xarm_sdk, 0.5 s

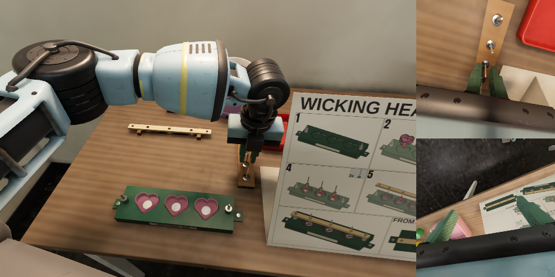R 302 -407 310, 0 0 -100, 0 100 0, 110. L 532 10 43, 1 0 -100, 18 -98 0, 16. Base. Head 16 48. Camera 211 22 451, 64 18 -74, 27 -96 0
right.set_servo_cartesian([301.6, -407.1, 309.6, 180.0, 0.1, 180.0])
right.set_gripper_position(850)
left.set_servo_cartesian([531.9, 10.4, 43.0, 179.8, -0.5, 10.2])
left.set_gripper_position(122)
base.move(0.0, 0.0, 0.0)
head.move(15.9, 48.0)

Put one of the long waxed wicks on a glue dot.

left.set_servo_cartesian([531.9, 10.4, 42.9, 179.8, -0.5, 10.2])
left.set_gripper_position(0)
base.move(0.2, 0.0, 0.0)
